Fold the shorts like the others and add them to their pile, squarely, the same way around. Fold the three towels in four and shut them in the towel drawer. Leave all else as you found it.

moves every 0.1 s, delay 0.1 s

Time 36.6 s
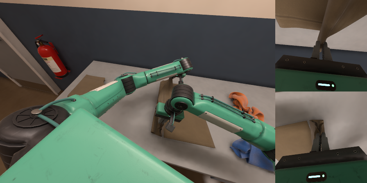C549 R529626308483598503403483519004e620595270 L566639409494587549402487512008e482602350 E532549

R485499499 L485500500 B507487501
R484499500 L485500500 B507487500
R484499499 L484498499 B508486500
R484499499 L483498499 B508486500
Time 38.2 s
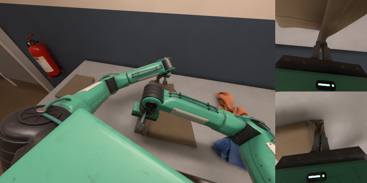C549 R504626309483598503403483519004e599596284 L541639410494587549402487511008e458607354 E532549

R494499499 L494498499 B504495500
R496499499 L496499499 B502496500
R497499499 L497499499 B501497500
hold
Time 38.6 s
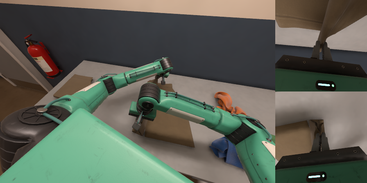C549 R501626309483598503403483519004e597596285 L538640410494587549402486512008e455607354 E532549

hold
hold
hold
hold
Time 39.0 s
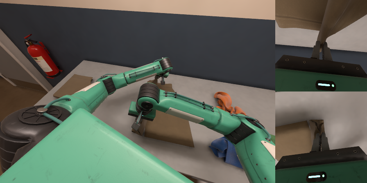C549 R501626309483598503403483519004e596596285 L538640410494587549402486511008e455607354 E532549

hold
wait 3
R504480499501500501500 L500495499
R509461500501500503500 L500492499500499501500
R513457500501500503500e513475503 L501491500500499502500
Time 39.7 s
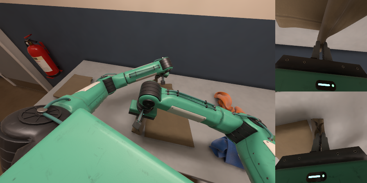C549 R502620309482598504404481519004e597595285 L538639410494587549402486511008e455607354 E532549

R514463499501500503500e518467502 L502493499
R515472498501500503500e521474497 L502495499501499501500
R517482496500500503500 L502497500501499502500
R519492495500500504500 L504499499501499502500
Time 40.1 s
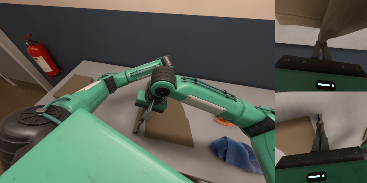C549 R508607309478597505404477519004e604584286 L539637411491587549402484510008e457606354 E532549

R522500494501500504500 L506500498501499502500
R525507493501500504500 L507503498501499503500
R528511492501500504500 L508505498501499503500
R531515492501500504500 L510507497501499503500
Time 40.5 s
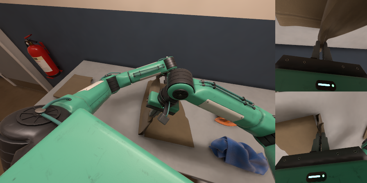C549 R520608307471596506406471519004e617588275 L541638410486586550402480508008e462606354 E532549

R532517491501500504500 L511508497501499502500
R532519491501500504500 L511509497501498502500
R531520492501500504500 L510509496501498503500
R529519492501500504500e522518460 L509507497501499503500
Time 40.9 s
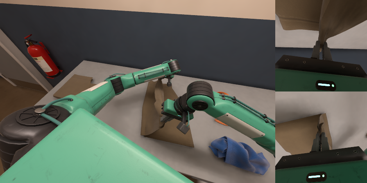C549 R533617304466594508408465518004e629595259 L546643410482585550403476505008e468606353 E532549

R527519493501500504500e517520461 L507506498501499502500
R525519493501500503500e515517462 L505506498
R523520493501500503500e514511464 L505506498501499501500
R523521494501500503500 L505505498501499502500
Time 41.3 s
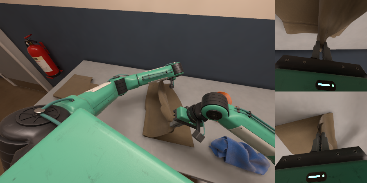C549 R544625302461591509410460517004e636602243 L549645409479583551404473503008e472607351 E532549

R523523494500500503500 L505505498
R522523494500500504500 L504505499500500501500
R521524494501500504500 L503506499500499501500
R521525495501500503500 L503505499501499501500
